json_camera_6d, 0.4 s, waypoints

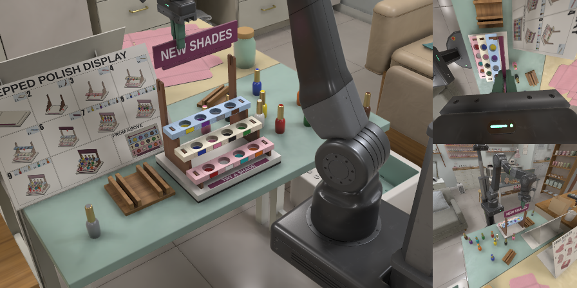R -95 -258 1341, 3 81 59, -58 -46 67, 5. Base. Camera 921, -3 -81 -58
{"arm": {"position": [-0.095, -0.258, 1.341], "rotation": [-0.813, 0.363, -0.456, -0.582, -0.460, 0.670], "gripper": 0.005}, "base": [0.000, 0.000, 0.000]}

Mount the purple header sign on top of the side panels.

{"arm": {"position": [-0.098, -0.246, 1.333], "rotation": [-0.817, 0.357, -0.453, -0.575, -0.456, 0.679], "gripper": 0.000}, "base": [0.000, 0.000, 0.000]}
